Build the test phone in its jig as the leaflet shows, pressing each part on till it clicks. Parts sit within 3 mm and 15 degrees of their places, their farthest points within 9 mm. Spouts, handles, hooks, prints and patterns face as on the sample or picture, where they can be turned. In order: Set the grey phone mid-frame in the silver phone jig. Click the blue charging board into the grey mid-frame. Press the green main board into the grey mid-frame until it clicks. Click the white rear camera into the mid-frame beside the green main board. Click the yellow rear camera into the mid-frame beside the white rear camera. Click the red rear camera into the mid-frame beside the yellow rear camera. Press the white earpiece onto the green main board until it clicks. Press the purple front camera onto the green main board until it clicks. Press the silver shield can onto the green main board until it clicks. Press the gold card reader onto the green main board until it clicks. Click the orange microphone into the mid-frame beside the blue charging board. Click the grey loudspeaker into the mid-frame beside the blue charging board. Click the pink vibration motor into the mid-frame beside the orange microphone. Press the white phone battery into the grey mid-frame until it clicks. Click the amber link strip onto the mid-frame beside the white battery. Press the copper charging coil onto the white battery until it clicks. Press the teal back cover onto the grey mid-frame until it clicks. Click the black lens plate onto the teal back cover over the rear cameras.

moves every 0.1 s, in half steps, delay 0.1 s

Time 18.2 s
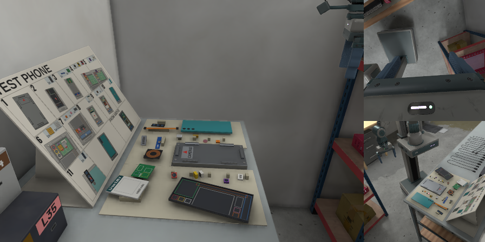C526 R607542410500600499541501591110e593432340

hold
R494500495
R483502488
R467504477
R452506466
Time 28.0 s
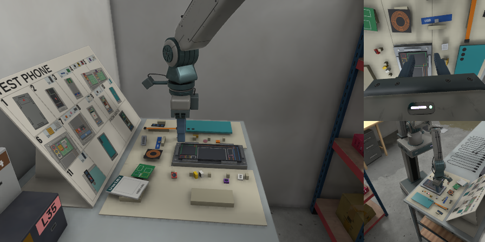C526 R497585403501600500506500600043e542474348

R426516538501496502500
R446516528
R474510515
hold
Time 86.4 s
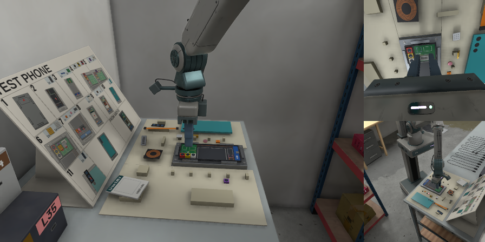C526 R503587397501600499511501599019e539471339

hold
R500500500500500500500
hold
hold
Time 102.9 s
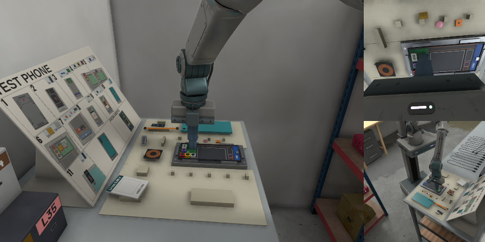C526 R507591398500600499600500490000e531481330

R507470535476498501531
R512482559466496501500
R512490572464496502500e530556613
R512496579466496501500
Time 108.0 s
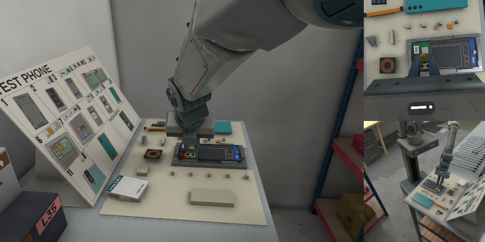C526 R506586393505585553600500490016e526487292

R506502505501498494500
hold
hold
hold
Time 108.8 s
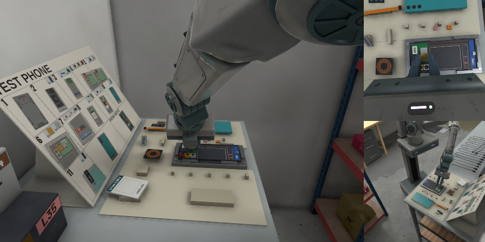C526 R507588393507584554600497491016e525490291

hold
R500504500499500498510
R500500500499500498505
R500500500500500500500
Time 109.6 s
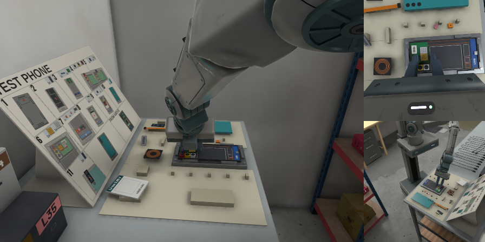C526 R507589393508584554600497491021e525491292

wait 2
R500496500
R500492500497500500500
R501494502484500502500
R501500502470500503500
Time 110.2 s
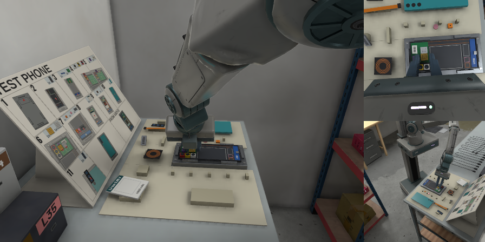C526 R507588393508585552600497491021e525490292

R501504504461500505500
R501504502459500506500
R500502500458500507500
R501502502459500506500e518480587
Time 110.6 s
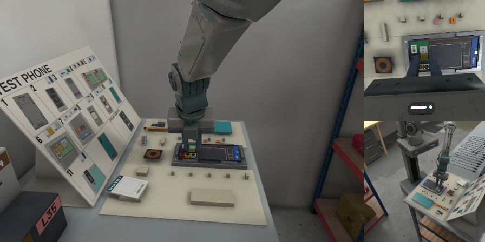C526 R507589393505596529600498491021e527481308

R501504502458500504500
R502504499461500505500
R500500500474500505500
hold
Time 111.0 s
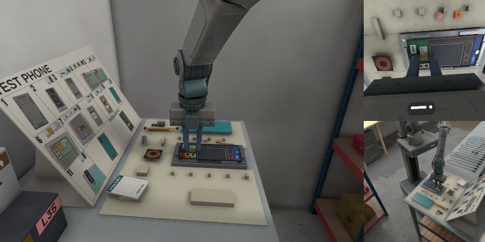C526 R507590393501600502600499492021e531478324

hold
R500500500500500500479
hold
hold
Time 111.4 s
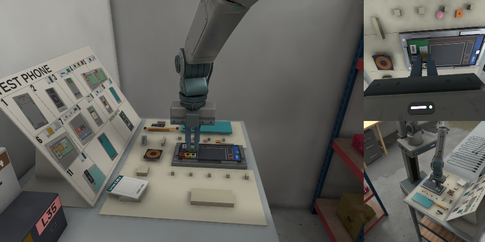C526 R507590393501600499600499492000e531478327

hold
hold
R500508500
R500516500
R500520500
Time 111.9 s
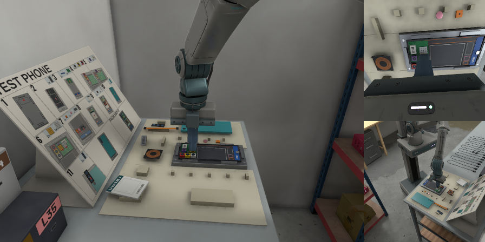C526 R507590393501600499600499492000e531478328

R500520500
hold
R500520503
hold
hold
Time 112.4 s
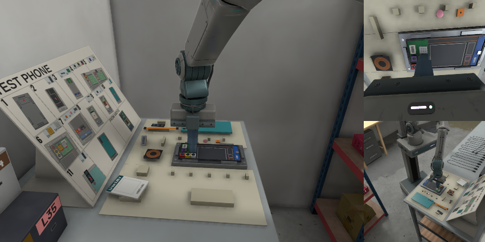C526 R507591393500600499600500492000e531479328

R500500503
R501482504500498497500
R504476505502484499500
R506480505500470500526e507484500
R510490507500460500500
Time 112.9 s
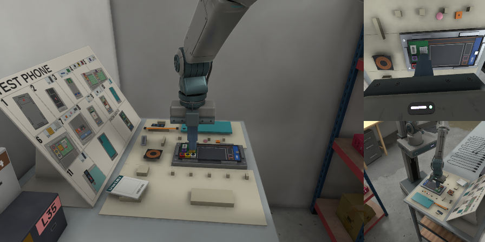C526 R507588394501600500600499496000e532477328

R512492513500458500500
R516490515500458500500
R519492518500458500500
R520496520500458500500
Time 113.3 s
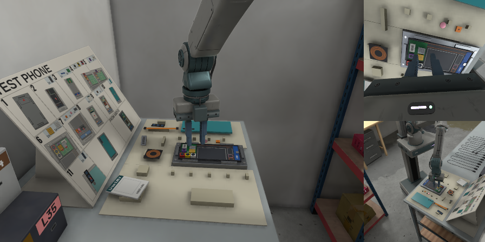C526 R509586396501600500597499524026e534474330

R523498520500458500500
R525496523500460500500
R525496523500458500500
R527498525500458500500
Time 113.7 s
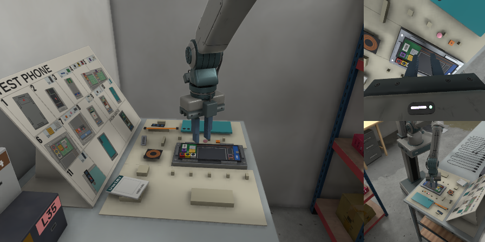C526 R514586400501600500586499551026e537471336

R528498524500458500500e517492525
R527502525500458500500
R525502523500458500500
R525504523500458500500
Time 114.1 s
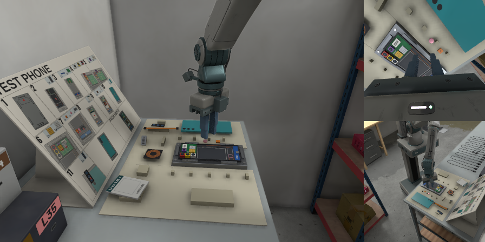C526 R519585405501600500568500573026e541470341

R524502522500458500500
R523504520500458500500
R519504518500460500500
R518506517500460500500
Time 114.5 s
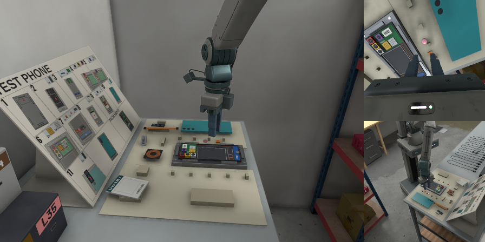C526 R524586409500600500543500590026e545468347

R512508513500460500500
R511508512500462500500
R509506508500466500500
R505504504500480500500
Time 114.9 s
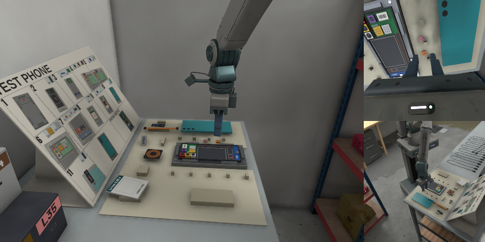C526 R527587412500600500517500599026e549468352

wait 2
R499500498500500500500
hold
R499504498500500500496
R496510495500498500500
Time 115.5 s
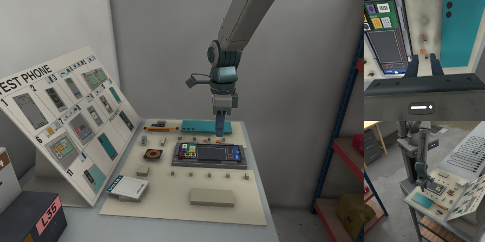C526 R527588412500600500508500600026e550468353

R495520494
R496528495e487520502
R499530498
R499524498500498500500
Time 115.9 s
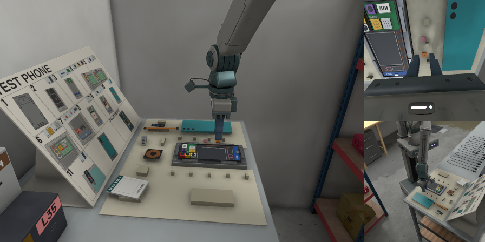C526 R527591411500600500507500600022e548470354

R500514500
hold
R500500500
R500500500500500500478
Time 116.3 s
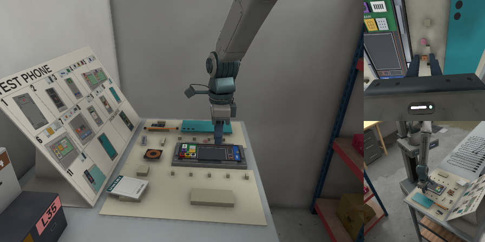C526 R526595411500600500506500600022e547472355

hold
R500500500
hold
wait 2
R500484500
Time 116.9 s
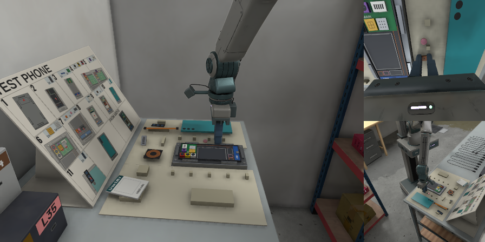C526 R526595411500600500506500600011e547472355

R500466497
R503454480500502500500
R509458458
R512472436500502500500
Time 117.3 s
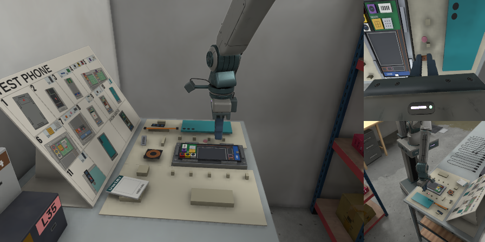C526 R527590410500600500507500600011e549468352

R514488419500502500500
R514498409499504498500
R514502409499504498500
R512506426
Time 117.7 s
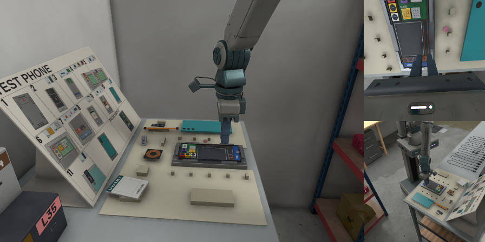C526 R529586395500600500509500600011e550459343

R510512450500502500500
R505510476
hold
hold
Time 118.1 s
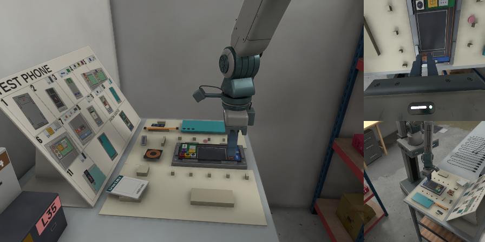C526 R531588384500600500510500599011e551456339

hold
R501510502
R501518502e490512507
R500518500e490512507
R500512500e495508504
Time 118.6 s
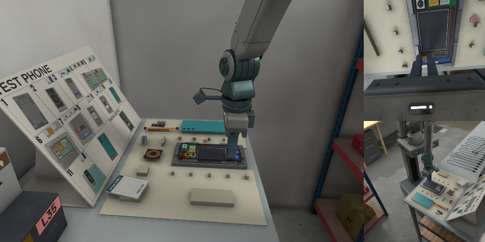C526 R531589384501600500510500599011e550457339

Re500504503
R500502500498500501510
R500500500500500500505
R500500500
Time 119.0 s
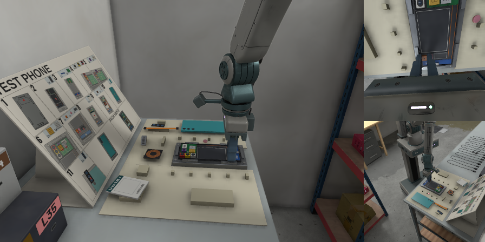C526 R531591384500600499510501599019e550458340

hold
hold
hold
R500494500
R500490500
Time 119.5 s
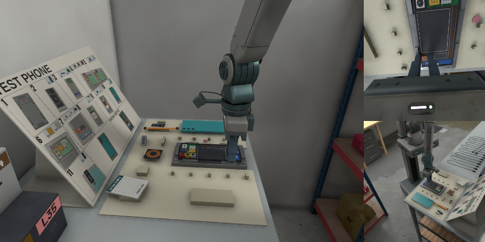C526 R531591384500600500510500599016e549458340

R500490500
R502496499
hold
R502500499498500501484
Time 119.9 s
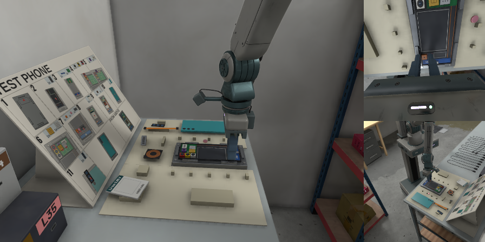C526 R531589384500600500510500599016e550457339

hold
hold
hold
hold
R500506500
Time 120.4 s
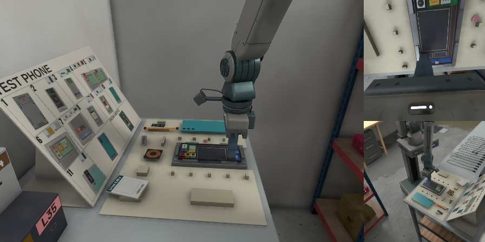C526 R531589384500600499510501599000e550457340

R500514500
R500520500
R500520503
R501520502
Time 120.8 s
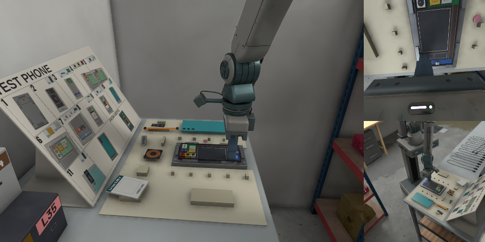C526 R531591384500600499510501599000e550458341

hold
hold
R501500502
R498482501500498497500
R492476503501486492500
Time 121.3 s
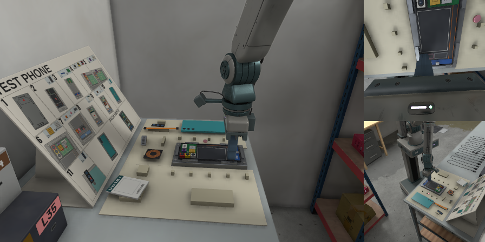C526 R531591384500600499510501599000e550458341

R488476504502474486529
R478486507501466482500
R470490510501464482500e463526471
R464494512503464480500
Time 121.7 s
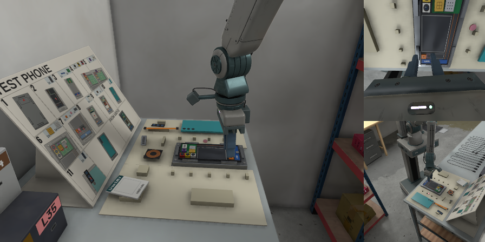C526 R529587385508600500495500600029e547458336

R460498513504464482500
R455498517505466481500
R450492520507466482500
R443490521507464482500
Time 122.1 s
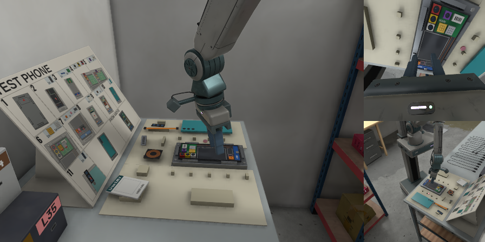C526 R521586388520598506471500596029e540465331

R440492520508464484500
R437494523509464483500
R434494522511464484500
R433496524512464486500
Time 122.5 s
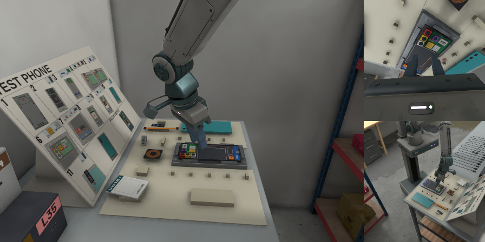C526 R510584392529594517448501586029e534473327

R433498524513464488500
R434500525515466486500e473554481
R433500524515464486500e474556482
R436502521516464488500
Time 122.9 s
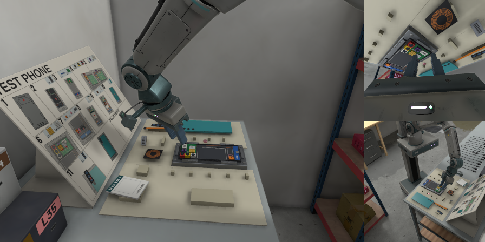C526 R496583397532589532429500570029e528483325

R439502522516464491500
R443504521516464491500
R446506521517464489500
R449506519518464491500
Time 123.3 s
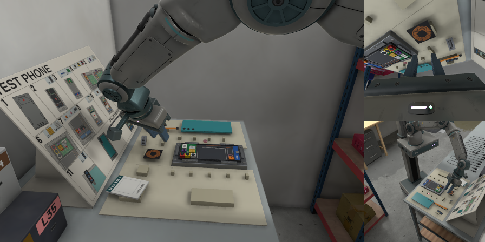C526 R484584401529583549414500551029e525492322

R454506515518464494500
R462506513518464497500
R468504511518466497500
R476504508518468497500
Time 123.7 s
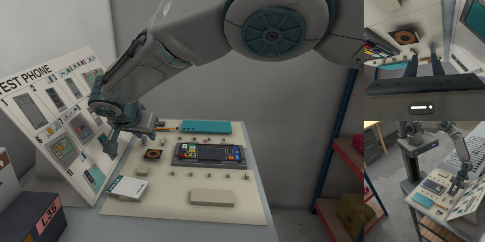C526 R474585405518574564404500528029e523498318

R481502505516472498500
R491502504510482500500
hold
hold
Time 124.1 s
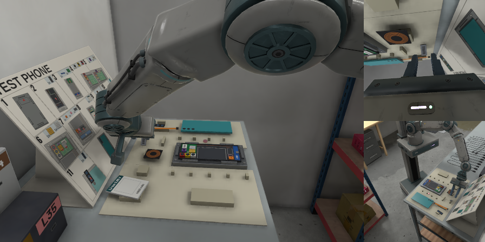C526 R470586406507567574400500509029e522500312

hold
hold
R504512515502502499496
R506524531503504498500
R507528532
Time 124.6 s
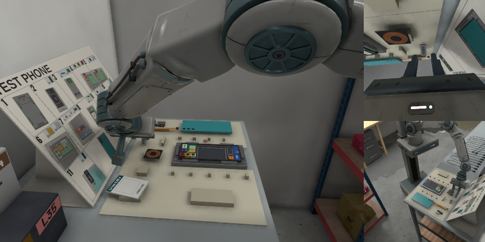C526 R470586407506567574400499509025e521500312

R503518520
R502506509
hold
hold
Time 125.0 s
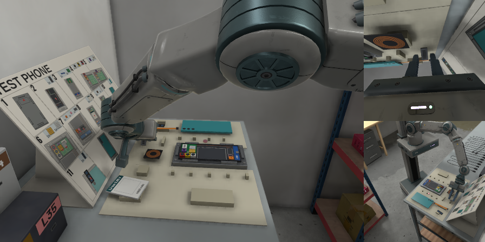C526 R472591411508566575401500511025e521505316

R499500498500500500482
hold
hold
hold
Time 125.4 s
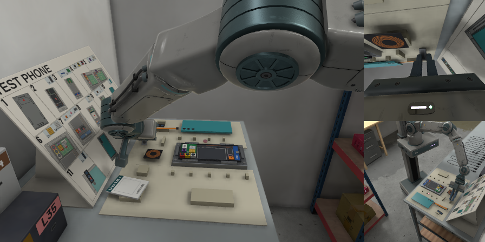C526 R471590411508566575401500511004e521505316

hold
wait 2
R500496497
R500490490500500500525
R505488486
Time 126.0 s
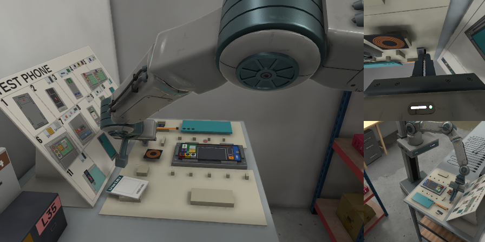C526 R471590411508566575401500511004e521505316

R510488487
R510494493
hold
hold
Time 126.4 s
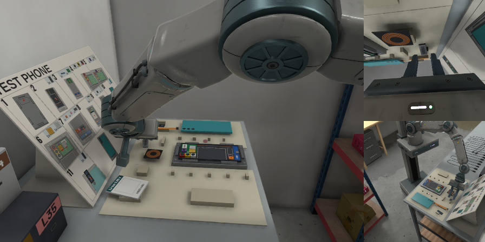C526 R473588409508566575401500511029e521502313

hold
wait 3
R501502502487496500496
R501506502476492501500
R504504505467490503500
